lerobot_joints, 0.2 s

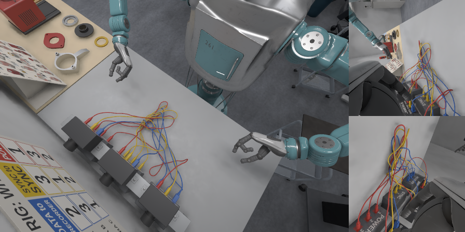R joints -3 95 -22 127 92 5 -100, 468 -308 172, 91 -2 -42, -4 99 -14, 12, tips 15 28 124, 15 66 126, 6 43 74. L joints 65 96 -69 124 139 -35 -130, 433 298 229, 74 -22 -64, 29 96 0, 15, tips 15 -26 125, 15 -68 125, 6 -44 74. Torso joints 269. Base. Camera 658 155 809, -31 -20 -93, -63 78 4
{"right_j1.pos": -3.1, "right_j2.pos": 95.3, "right_j3.pos": -21.7, "right_j4.pos": 127.3, "right_j5.pos": 92.5, "right_j6.pos": 5.2, "right_j7.pos": -100.2, "right_grip.pos": 12, "right_thumb_x.pos": 15.1, "right_thumb_y.pos": 27.9, "right_thumb_z.pos": 123.9, "right_index_x.pos": 15.4, "right_index_y.pos": 65.9, "right_index_z.pos": 125.6, "right_middle_x.pos": 6.0, "right_middle_y.pos": 43.1, "right_middle_z.pos": 74.1, "left_j1.pos": 65.3, "left_j2.pos": 96.1, "left_j3.pos": -69.3, "left_j4.pos": 123.7, "left_j5.pos": 139.0, "left_j6.pos": -35.1, "left_j7.pos": -129.5, "left_grip.pos": 16, "left_thumb_x.pos": 15.2, "left_thumb_y.pos": -25.7, "left_thumb_z.pos": 124.5, "left_index_x.pos": 15.2, "left_index_y.pos": -68.0, "left_index_z.pos": 125.4, "left_middle_x.pos": 6.2, "left_middle_y.pos": -43.6, "left_middle_z.pos": 74.5, "t1.pos": 269.1, "forward.pos": 0.0, "left.pos": 0.0, "turn_left.pos": 0.0}

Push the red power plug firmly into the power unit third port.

{"done": true}
